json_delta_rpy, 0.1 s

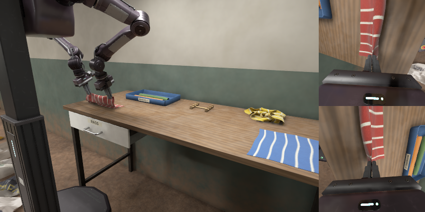R 337 -76 931, 36 0 -93, 93 0 36, 2. L 337 132 931, 36 0 -93, -93 0 -36, 2. Base. Camera -428 -956 1202, 80 53 -28, 56 -83 0

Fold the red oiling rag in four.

{"right": {"position": {"x": -5.7, "y": -0.2, "z": -5.8}, "rotation": {"roll": 0.0, "pitch": -1.6, "yaw": -0.1}, "grip": 0.00}, "left": {"position": {"x": -6.1, "y": 0.5, "z": -5.6}, "rotation": {"roll": -0.1, "pitch": -1.7, "yaw": 0.0}, "grip": 0.00}}
